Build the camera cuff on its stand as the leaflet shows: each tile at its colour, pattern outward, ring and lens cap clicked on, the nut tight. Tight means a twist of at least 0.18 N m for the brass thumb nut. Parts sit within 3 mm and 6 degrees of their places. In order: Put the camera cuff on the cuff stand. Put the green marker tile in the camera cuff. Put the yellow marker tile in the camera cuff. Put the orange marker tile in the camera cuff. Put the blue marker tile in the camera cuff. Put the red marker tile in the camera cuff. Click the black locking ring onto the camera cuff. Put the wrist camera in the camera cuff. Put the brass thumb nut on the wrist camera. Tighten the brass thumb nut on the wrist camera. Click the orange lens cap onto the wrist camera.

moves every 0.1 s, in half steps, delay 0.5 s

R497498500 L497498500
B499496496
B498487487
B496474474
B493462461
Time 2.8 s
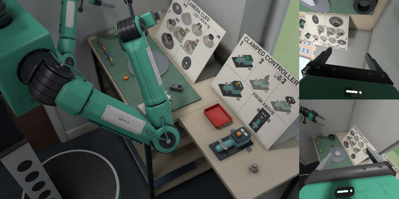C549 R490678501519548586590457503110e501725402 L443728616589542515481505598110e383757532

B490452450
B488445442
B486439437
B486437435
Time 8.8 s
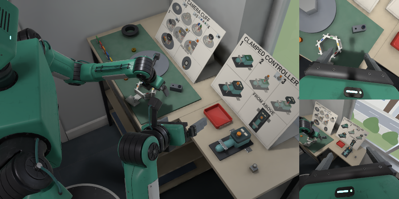C549 R519678382554548569583458464110e486725288 L496769498525593528575500434102e403753510

L489526509501520499500
L496514502
L497504500
hold
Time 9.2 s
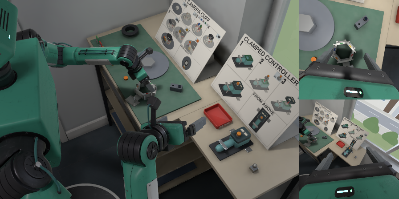C549 R518677383554548569583457464110e486725288 L485771509535593513539499408102e382741527

hold
hold
hold
hold
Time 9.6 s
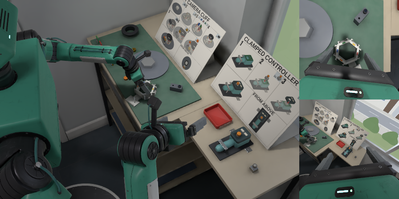C549 R518678383554548569583458464110e486725288 L483776511537592509526499404102e374736531

L499512501501500499500
L500526503
L500530503
L499524501
L497522500
L499518499
hold
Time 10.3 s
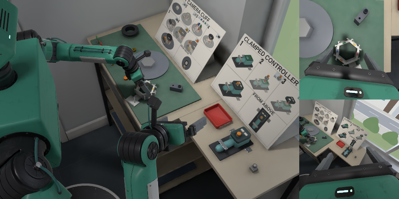C549 R518678383554548569583457464110e486725288 L483777511537592509527499404102e373737530

hold
L499498499
L499498499501500501468
hold
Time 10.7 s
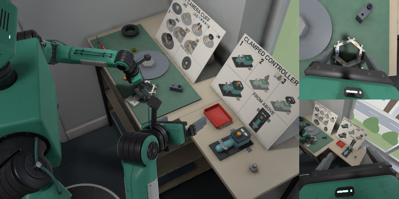C549 R518678383554548569583457464110e486725288 L483783511537592510527499404102e372738529

hold
hold
hold
hold
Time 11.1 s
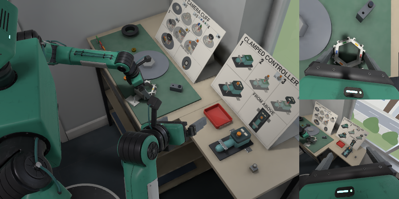C549 R518678383554548569583457464110e486725288 L483784511537592510526499404102e372739529

L499478501
L497458509499504499500
L501444531501508499500
L502442557500512500500
L502454576500516500500
L504470586500518500500
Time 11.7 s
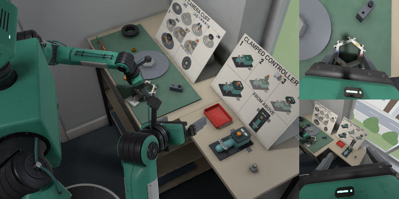C549 R518678383554548569583457464110e486725288 L483784511537592510526500404083e373739528

L505482593500518500500
L505490596500518500500
L504496595500518500500
L504502592500516500500
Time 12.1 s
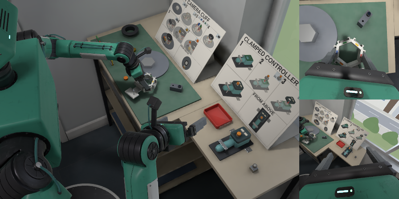C549 R518678383554548569583457464110e486725288 L484774518538592508521500402083e373732534

L504512581501512499500
L502520565501510499500
L500522538
L500522517501504501500
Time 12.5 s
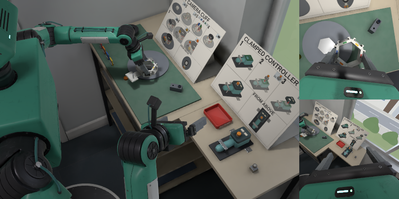C549 R518677383554548569583457464110e486725288 L485770538538592503508500400083e371721542

L499514501
hold
hold
hold
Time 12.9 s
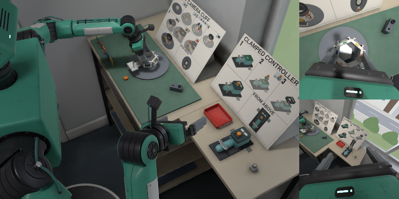C549 R518677383554548569583457464110e486725288 L486772556539592498497499400083e372718544

hold
hold
hold
hold
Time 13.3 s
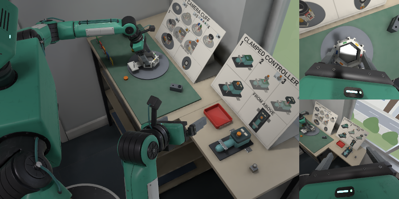C549 R518677383554548569583457464110e486725288 L486776558538592498496500400083e373719543

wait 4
L496502499
L494510500
L494516500
L497516497
L500516497
L500516497
hold
L497502497
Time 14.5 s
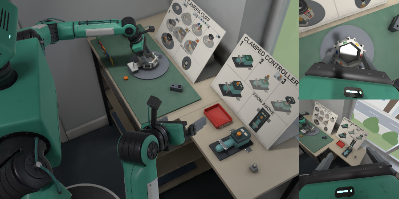C549 R518677383554548569583457464110e486725288 L486778558538592498496500400083e373719543

hold
hold
L499498499500500500515
hold
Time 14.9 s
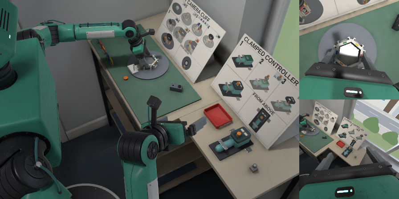C549 R518677383554548569583457464110e486725288 L486782558538592498496500400083e373721542

hold
hold
hold
hold
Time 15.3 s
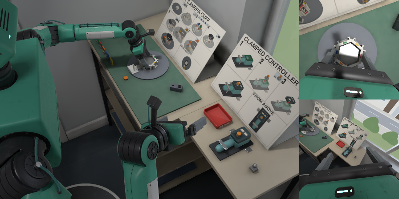C549 R518677383554548569583457464110e486725288 L486782558538592499496500400083e373721542

L497476497500498500500
L490454502497494500460
L464450524490478505460
L433460544483458509460e462464514
L415472557481444512460e452464510
L411482559479436513462
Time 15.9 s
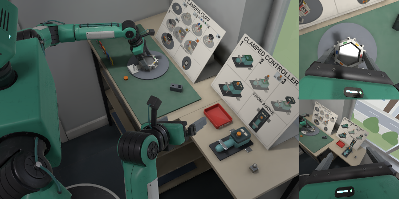C549 R518678383554548569583457464110e486725288 L486782558538592498496500400098e373721542

L410488560478430515500
L415494557479430516500
L417496556481428517500
L417496556483426517500
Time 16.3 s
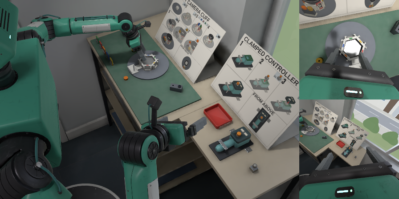C549 R518678383554548569583457464110e486725288 L478773563536593498513493401058e368715545

L418498555486426515500
L418498555489426514500
L418500555491426516500
L417502556491426516500
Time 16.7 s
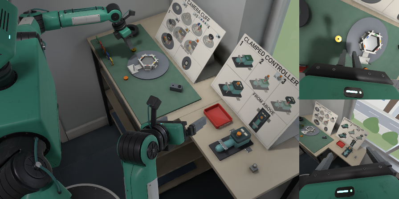C549 R518677383554548569583457464110e486725288 L460771576527596499559483421020e358708545

L412504558493428516500
L411506559495430514500
L418514555497440511500
L432520546500452511500
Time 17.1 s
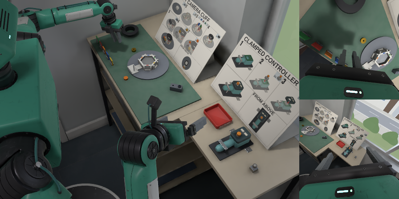C549 R518677383554548569583457464110e486725288 L443770589517599499593484466020e352707544

L453522530500468508500
L475520515502482504500
L489514506501492501500
hold
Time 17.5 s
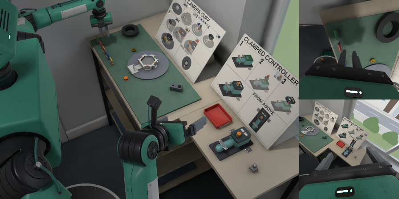C549 R518677383554548569583457464110e486725288 L424771601506600499598494520020e349708543

hold
L498496496
hold
hold
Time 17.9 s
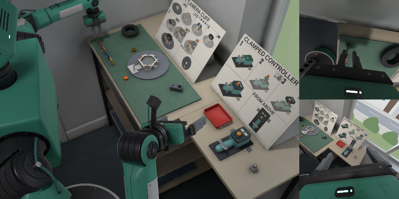C549 R518677383554548569583457464110e486725288 L414776609501600499589499545020e350709542

hold
hold
hold
L496506496501498501500
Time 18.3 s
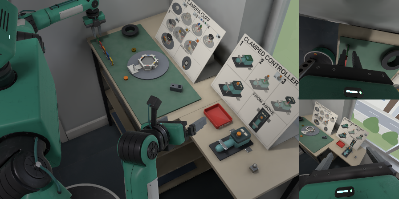C549 R518677383554548569583457464110e486725288 L414777609501600500589500546020e350709542

L493516493
L494518494
L496516499
L499508499e503496503
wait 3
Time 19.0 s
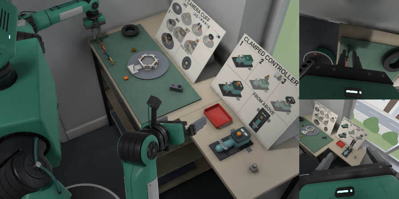C549 R518677383554548569583457464110e486725288 L413780608500600500589500546020e349710541

L497496497500500500480
hold
hold
hold
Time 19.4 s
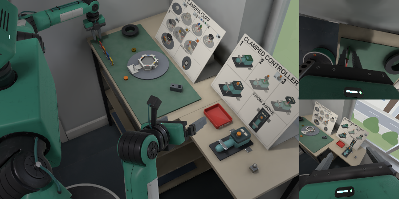C549 R518677383554548569583457464110e486725288 L413781609500600500589500546020e350710542

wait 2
L500478497500504500500
L503456494500512500500
L519436485501534499500
L539428473501556499500
L558436464500568500500
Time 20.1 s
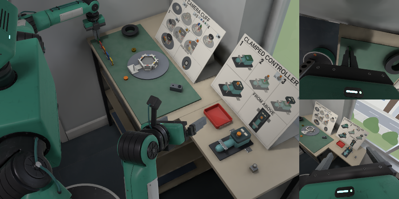C549 R518677383554548569583457464110e486725288 L413781609500600500589500546004e350710542

L570454459499574501500
L571472457499576501500e529458525
L570480459500576500500
L567486459499576499500
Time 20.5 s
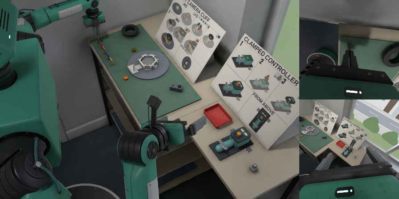C549 R518677383554548569583457464110e486725288 L414774608500600501594499535004e348707542

L567488459499576499500
L564490462499576499500
L564492462500576497500
L564494462500576497500
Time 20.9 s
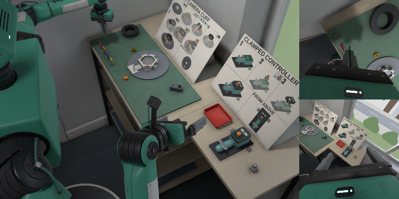C549 R518678383555548569583457464110e486725288 L429764600500600501598500482004e352699547

L564496462500576500500
L564496462500578500500
L564498462501576499500
L565498460501576499500
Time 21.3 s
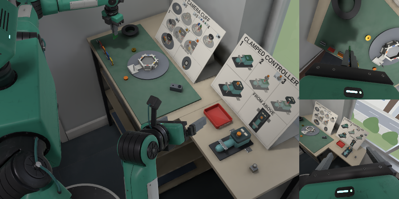C549 R518677383555548569583457464110e486725288 L444762592500600500573500432004e361692551

L567500459501576499500
L568502460501576499500
L571504460501576499500
L575506456500576500500
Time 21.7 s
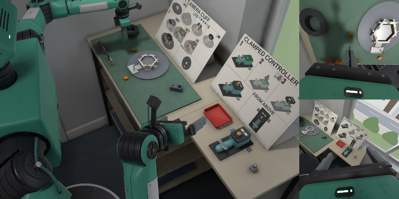C549 R518677383555548569583457464110e486725288 L457761584500600500524500403004e370699551

L577510454500574500500
L572518456501568499500
L564524462501558499500
L543528472501542499500
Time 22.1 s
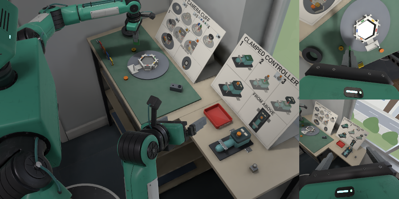C549 R518677383555548569583457464110e486725288 L472762576501600500468500405004e382707550

L521526487501524499500
L506516494500512500500
hold
hold
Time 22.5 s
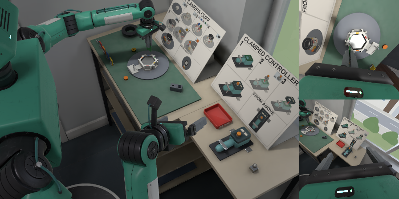C549 R518678383555548569583457464110e486725288 L489765567500600500424500435004e397713546

hold
hold
hold
hold
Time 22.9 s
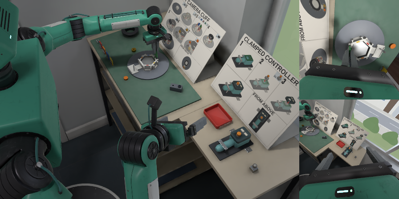C549 R518677383554548569583457464110e486725288 L495771563500600500411500453004e403716544

L497504497
L496510499
L497512497
L499510499
L499514499
L499520499
L499524499
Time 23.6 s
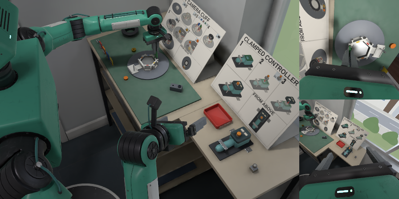C549 R518678383554548569583457464110e486725288 L495771563500600500411500454004e403716544

L499520499
L499510499
hold
hold
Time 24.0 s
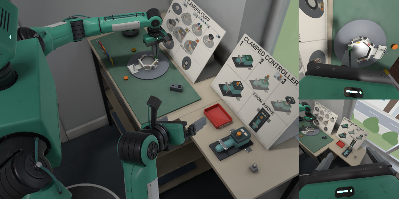C549 R518677383554548569583457464110e486725288 L495774563500600500411500454004e404717543

hold
L499500499500500500514
hold
hold
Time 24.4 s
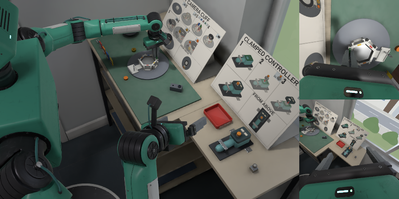C549 R518677383554548569583457464110e486725288 L495779563500600500411500454004e404719542

hold
hold
hold
L491472497
L480452498500500500503
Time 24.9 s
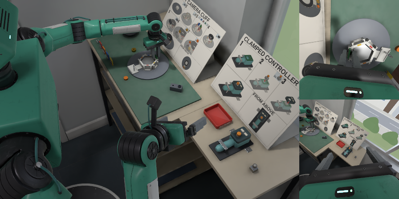C549 R518678383554548569583457464110e486725288 L495779563500600500411500454018e404719542

L446452499
L411466495
L390480497
L384490497
L387498497
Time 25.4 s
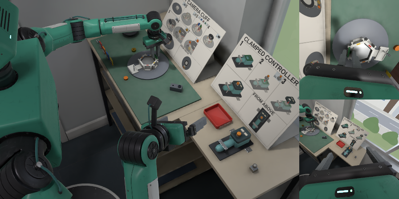C549 R518678383554548569583457464110e486725288 L494776563500600500411500454019e403718543

L388500496
L387504495
L388508493499500501500
L398514494
